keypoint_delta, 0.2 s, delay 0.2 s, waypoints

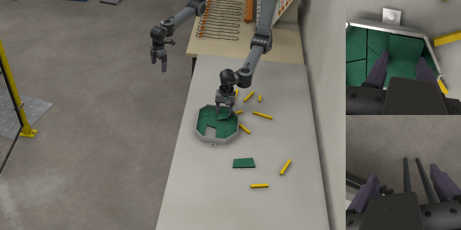R -73 1242 1845, 0 100 0, -57 0 82, 94. L 263 1261 1461, 0 100 0, 98 0 -19, 52. Base. Camera 1301, 0 66 75, 100 -1 0

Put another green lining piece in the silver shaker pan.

R500501500 L503512502488500503508500497 B500500500
